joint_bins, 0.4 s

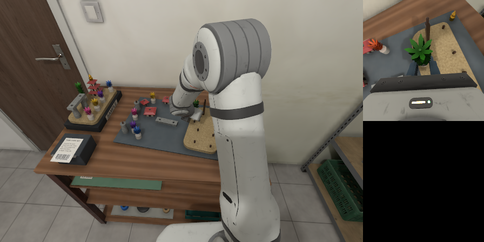R joints -17 26 119 -80 30 121, 615 55 74, 54 -34 -76, -55 -84 -1, 27. Torso joints 437. Camera 5 146 651, 71 -3 -71, -5 -100 0

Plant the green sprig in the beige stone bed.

128 129 129 124 127 132 48 128
